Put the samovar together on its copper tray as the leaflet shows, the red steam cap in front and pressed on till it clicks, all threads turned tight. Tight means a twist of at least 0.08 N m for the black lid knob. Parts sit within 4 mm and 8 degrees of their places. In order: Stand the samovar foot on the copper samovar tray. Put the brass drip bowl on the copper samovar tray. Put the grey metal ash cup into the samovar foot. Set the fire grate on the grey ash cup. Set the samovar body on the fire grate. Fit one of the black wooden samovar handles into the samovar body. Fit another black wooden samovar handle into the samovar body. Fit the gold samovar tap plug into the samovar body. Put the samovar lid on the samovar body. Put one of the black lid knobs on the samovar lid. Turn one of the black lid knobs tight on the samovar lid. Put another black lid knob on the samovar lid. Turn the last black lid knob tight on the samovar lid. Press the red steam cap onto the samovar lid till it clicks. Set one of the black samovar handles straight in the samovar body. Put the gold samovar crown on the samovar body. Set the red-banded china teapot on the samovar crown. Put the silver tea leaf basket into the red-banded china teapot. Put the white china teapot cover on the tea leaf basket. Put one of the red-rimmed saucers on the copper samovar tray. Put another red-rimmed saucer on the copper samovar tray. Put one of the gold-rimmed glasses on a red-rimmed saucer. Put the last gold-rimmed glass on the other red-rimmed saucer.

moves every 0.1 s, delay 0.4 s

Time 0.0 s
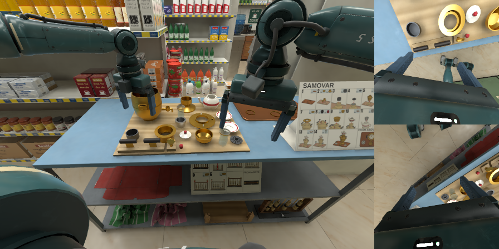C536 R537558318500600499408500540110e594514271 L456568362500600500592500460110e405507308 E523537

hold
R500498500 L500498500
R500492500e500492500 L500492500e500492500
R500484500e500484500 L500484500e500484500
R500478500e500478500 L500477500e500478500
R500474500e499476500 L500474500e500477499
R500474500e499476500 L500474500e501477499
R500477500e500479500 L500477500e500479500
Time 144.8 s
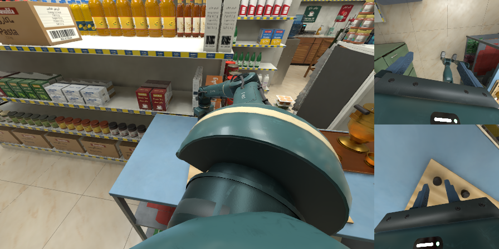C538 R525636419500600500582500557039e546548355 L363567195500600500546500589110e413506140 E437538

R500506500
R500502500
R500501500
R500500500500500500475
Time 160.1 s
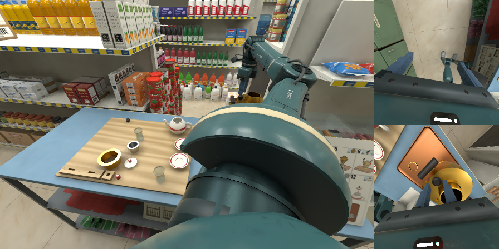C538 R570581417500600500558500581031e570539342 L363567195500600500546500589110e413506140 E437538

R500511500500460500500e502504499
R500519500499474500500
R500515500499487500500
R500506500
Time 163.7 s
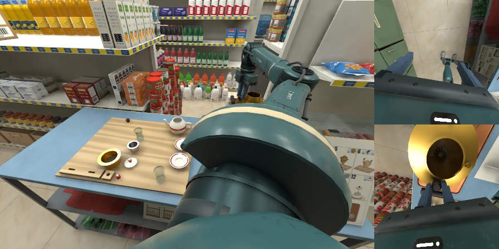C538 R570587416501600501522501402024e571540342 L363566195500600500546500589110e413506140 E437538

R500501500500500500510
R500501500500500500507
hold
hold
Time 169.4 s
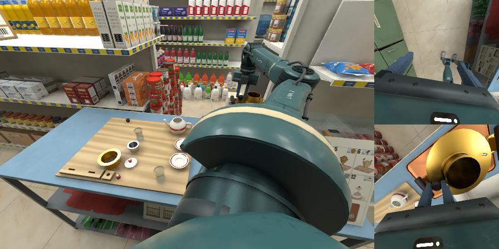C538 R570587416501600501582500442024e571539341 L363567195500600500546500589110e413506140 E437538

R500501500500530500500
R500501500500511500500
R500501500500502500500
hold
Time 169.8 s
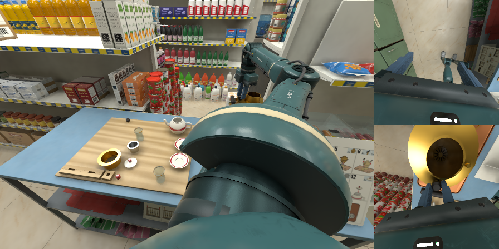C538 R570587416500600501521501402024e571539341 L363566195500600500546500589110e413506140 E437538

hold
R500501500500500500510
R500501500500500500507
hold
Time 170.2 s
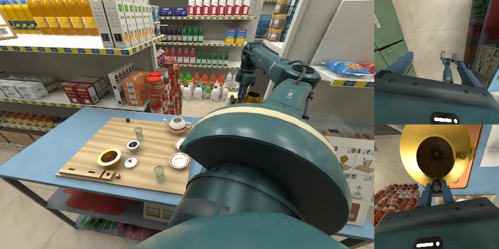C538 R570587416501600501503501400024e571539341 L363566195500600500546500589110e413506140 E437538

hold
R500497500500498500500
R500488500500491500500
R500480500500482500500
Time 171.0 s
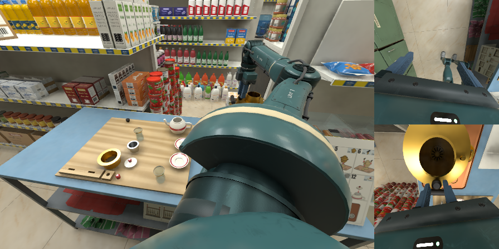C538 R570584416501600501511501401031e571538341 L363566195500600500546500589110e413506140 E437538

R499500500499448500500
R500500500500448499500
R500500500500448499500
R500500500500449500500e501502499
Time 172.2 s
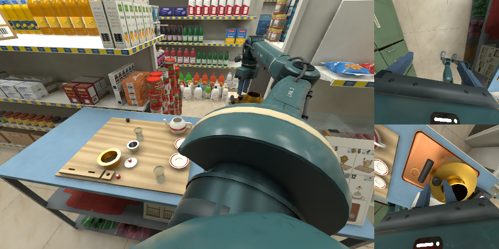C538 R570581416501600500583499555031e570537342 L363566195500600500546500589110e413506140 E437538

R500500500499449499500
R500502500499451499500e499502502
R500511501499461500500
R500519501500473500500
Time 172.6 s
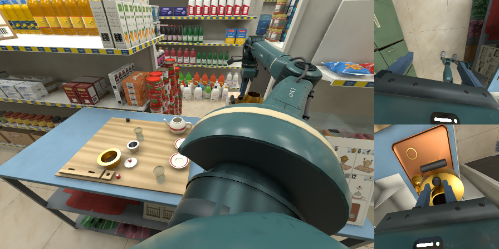C538 R570581416501600501514498599031e571537341 L363566195500600500546500589110e413506140 E437538

R500515500500487500500
hold
R500500500
R500500500500500500488
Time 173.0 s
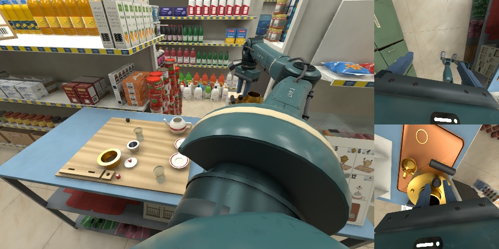C538 R570583416501600501457500590031e571537342 L363566195500600500546500589110e413506140 E437538

hold
hold
hold
R501500500500502500500
R501501500500509500493
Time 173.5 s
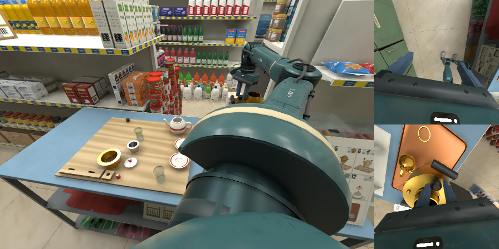C538 R570587416501600501446500584031e572538341 L363566195500600500546500589110e413506140 E437538

R500501500500518500504
R500502500500533500500
R500502500501546501500
R500502500501552501500e501502501
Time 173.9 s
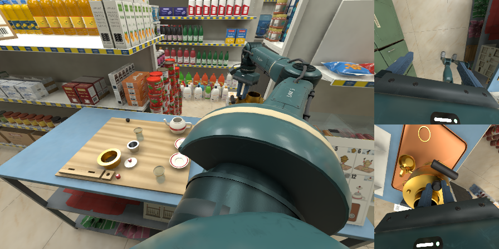C538 R570587416501600501446500584024e571538341 L363566195500600500546500589110e413506140 E437538

R500501500500554501500
R500501500500554501500
R500501500500554500500
R500501500500555500500e500504499
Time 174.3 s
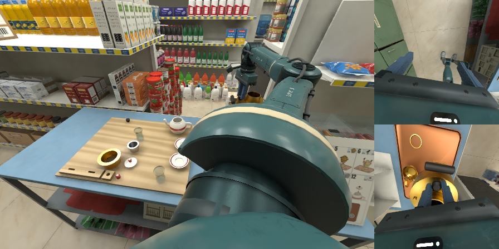C538 R570587417501600501488499599024e572537341 L363566195500600500546500589110e414506140 E437538

R500501500500554500500
R500501500501553501500
R500501500501553501500
R500501500500554501500
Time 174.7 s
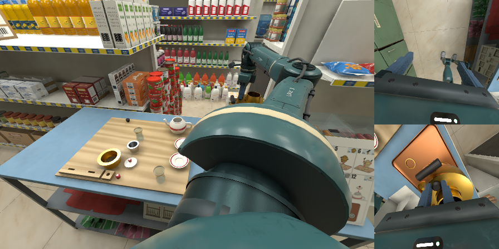C538 R570587417501600501561499579024e571537341 L363566195500600500546500589110e413506140 E437538

R500501500500554501500
R500501500500554500500e500503499
R500501500500554500500
R500501500500554501500
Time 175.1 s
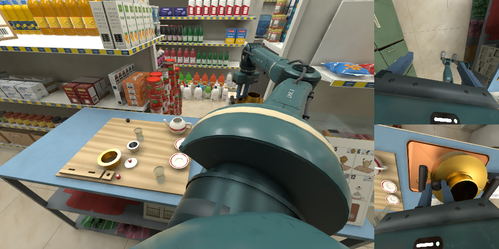C538 R570588416501600501599499513024e572538341 L363567195500600500546500589110e413506140 E437538

R500501500501554501500
R500501500501553501500
R500501500500550501500
R500501500500532500500e500503500
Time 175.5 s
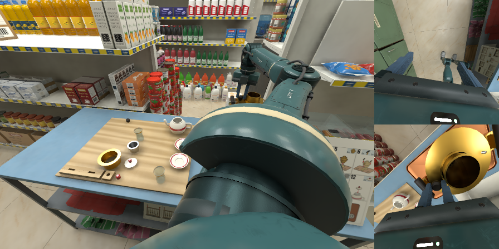C538 R570587416501600501579500439024e571539341 L363567195500600500546500589110e413506140 E437538

hold
R500501500500502500500
hold
R500501500500500500510
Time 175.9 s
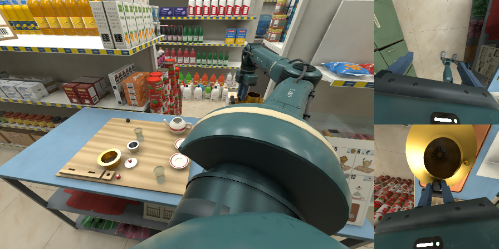C538 R570588416500600501523501403024e572538341 L363567195500600500546500589110e413506140 E437538

R500501500500500500507
hold
hold
R500498500500498500500
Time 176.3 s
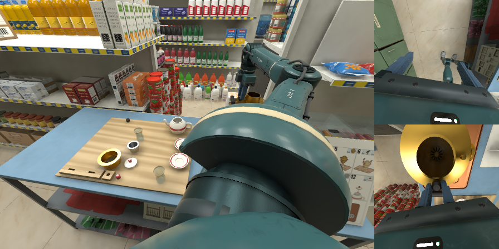C538 R570587416501600501504501400024e572538341 L363566195500600500546500589110e413506140 E437538

R500488500500491500500
R500479500500482500500
R500484500499467500500
R499495500499453499500
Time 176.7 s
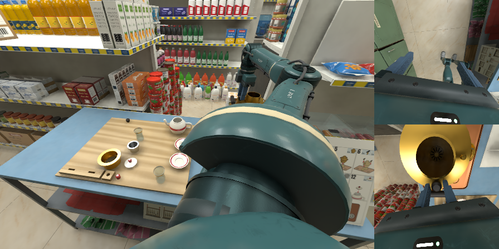C538 R570588416501600501504501400031e572538341 L363566195500600500546500589110e413506140 E437538

R500500500500446499500
R500500500500445500500e501502499
R500500500499444500500
R500500501499445499500
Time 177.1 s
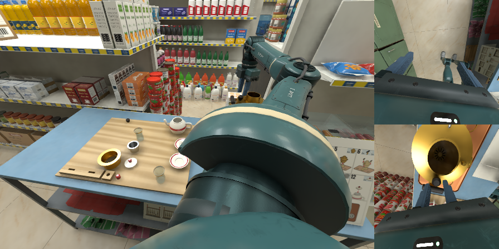C538 R570581416501600501539500408031e571537342 L363567195500600500546500589110e413506140 E437538

R500500500500444499500
R500500500500445500500
R500500500500445500500e500502501
R500500500500445499500
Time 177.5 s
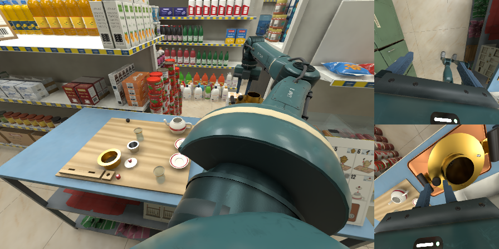C538 R570582416501600500593499464031e571537342 L363567195500600500546500589110e413506140 E437538

R500500500500445499500
R500500500499445499500
R500500500499445499500
R500500500499445500500e500502499
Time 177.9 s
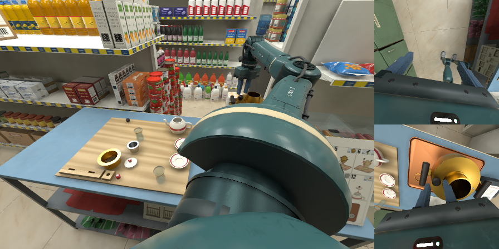C538 R570581416501600501591499542031e571536342 L363566195500600500546500589110e413506140 E437538

R501500500499444500500
R500502500500447500500
R500511500500459499500
R500519500500473499500
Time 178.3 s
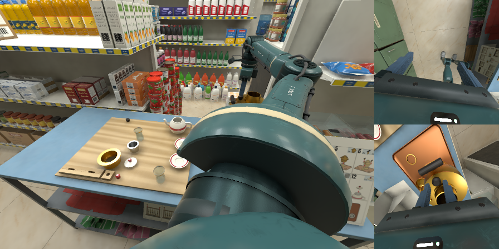C538 R570581416502600501533498594031e571536341 L363566195500600500546500589110e414506140 E437538

R500515501500487500500
R500506500500496500500
hold
R500500500500500500487
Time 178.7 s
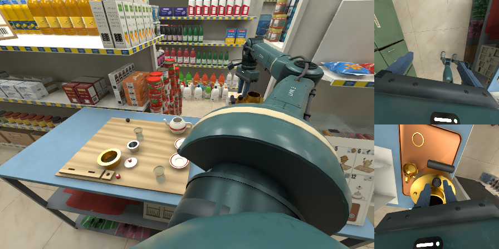C538 R570584416502600501467499594031e571536341 L363566195500600500546500589110e413506140 E437538

hold
hold
hold
R500500500500502500500
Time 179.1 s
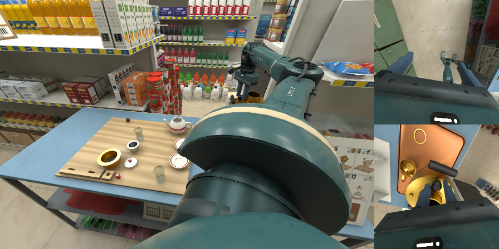C538 R570587416501600501460499592031e572536341 L363566195500600500546500589110e413506140 E437538

R500501500500508500491
R500501500500518500500e500504500
R500502500500532501500
R499502500500545501500
R500502500501551501500
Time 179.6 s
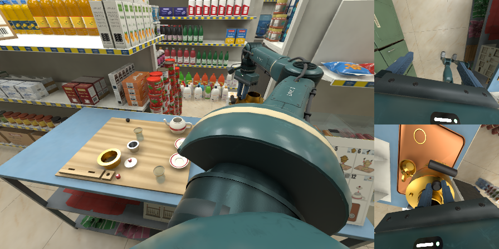C538 R570587416501600501461499592024e572537341 L363566195500600500546500589110e413506140 E437538

R500501501501551501500
R500501501500552501500e499502500
R500501501500552500500
R500501500501552500500
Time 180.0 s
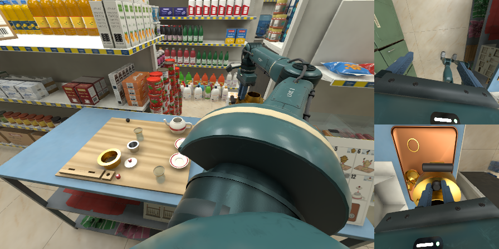C538 R570587416501600501503499600024e571537341 L363566195500600500546500589110e413506140 E437538

R500501500501552500500
R500501500501552501500
R500501500500552501500e499502501
R500501500500552501500
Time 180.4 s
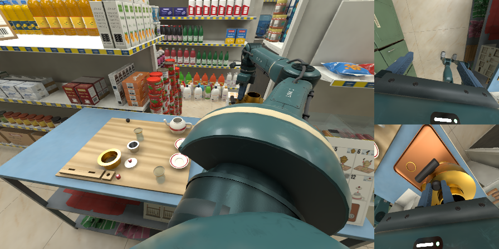C538 R570588416501600501570499571024e571538341 L363567195500600500546500589110e413506140 E437538

R500501500500551501500
R500501500501552501500
R500501500501553501500e502502499
R500501500500552501500
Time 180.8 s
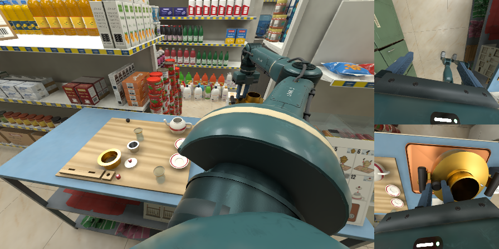C538 R570587416501600501600499503024e571537341 L363567195500600500546500589110e413506140 E437538

R500501500500552501500
R500501500500551501500
R501501500500548501500
R501501500500531500500
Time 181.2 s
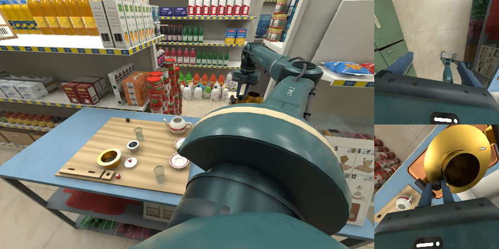C538 R570587416501600501575500434024e572537341 L363566195500600500546500589110e414506140 E437538

hold
R500501500500502500500
hold
hold
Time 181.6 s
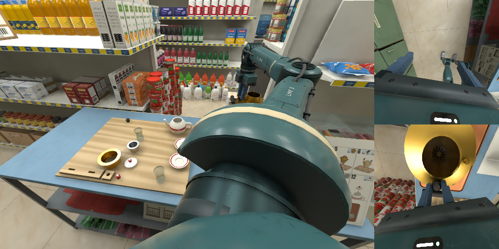C538 R570587416500600501511501401024e571537341 L363566195500600500546500589110e413506140 E437538

R501501500500500500500
R501501500500505500500
R501502500500510500500
R500502500500512500500
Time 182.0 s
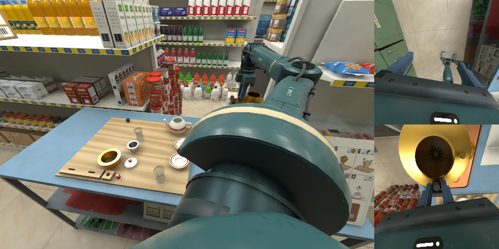C538 R570587416500600501500501400024e571536341 L363566195500600500546500589110e413506140 E437538

R500502500500512500500
R501502500500512500500
R501503500500513500500
R501502500500513500500
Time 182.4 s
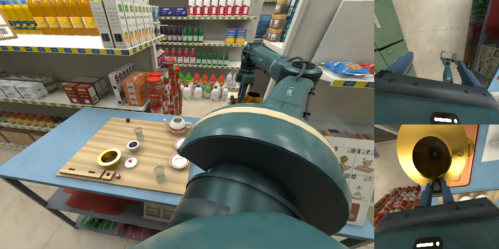C538 R570587417500600501491501400024e571536341 L363566195500600500546500589110e414506140 E437538

R501502500500513500500
R500502500500513500500
R500502500500512500500
R501503500500512500500
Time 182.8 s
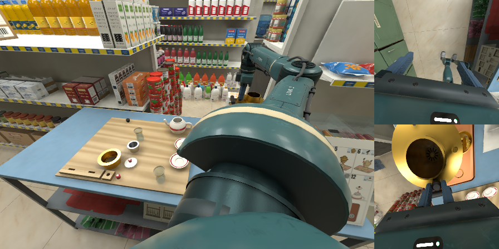C538 R570587417501600501473501404024e571536341 L363566195500600500546500589110e414506140 E437538

R501502500500512500500
R501502500500508500500
hold
R500503500
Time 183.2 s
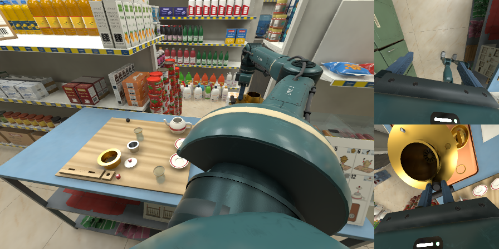C538 R570587417501600501458501409024e571536341 L363566195500600500546500589110e413506140 E437538

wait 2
R500502500
hold
R500503500
hold
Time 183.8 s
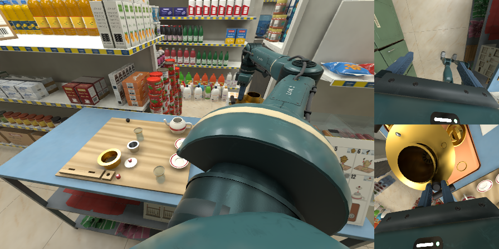C538 R570587417500600501448501415024e571536341 L363566195500600500546500589110e413506140 E437538

hold
R500502500
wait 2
R500503500500502500500
R500503500499506500500
R500502500499509500500
R500503500500511500500
R500503500500511500500
R500502500500511500500
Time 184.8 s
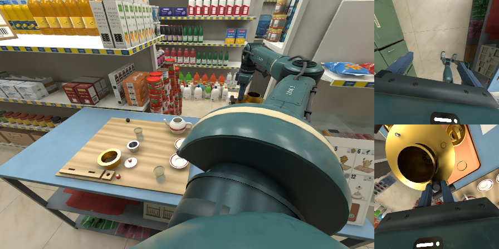C538 R570587417500600502446502416024e572536341 L363566195500600500546500589110e413506140 E437538

R500502500500508500500
R500502500500504500500
hold
hold
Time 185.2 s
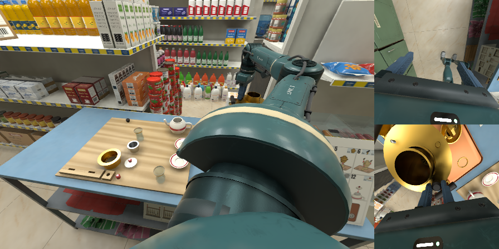C538 R570588417501600501434501425024e571535341 L363566195500600500546500589110e413506140 E437538

R500503500
hold
R500502500
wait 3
R500500500500500500510
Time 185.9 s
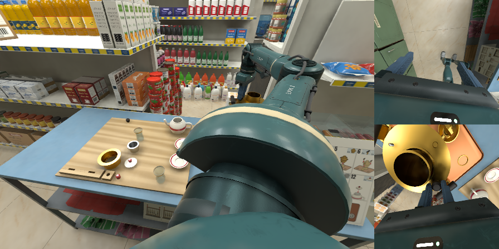C538 R570588416500600501430501429024e571535341 L363566195500600500546500589110e413506140 E437538

R500500500500500500508
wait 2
R500499500
R500496501
R500492501
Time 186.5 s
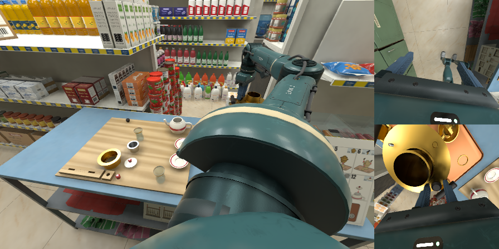C538 R570588416500600501430501429032e571535341 L363566195500600500546500589110e413506140 E437538

R500488500
R500484500
R500480500
R499483500
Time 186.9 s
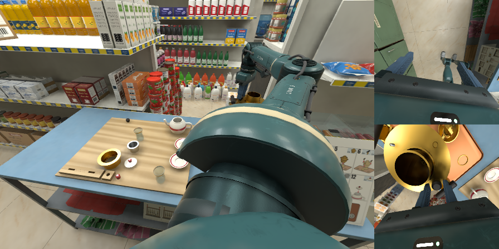C538 R570586417500600501430501429032e571535341 L363566195500600500546500589110e413506140 E437538

R500491500
hold
hold
hold
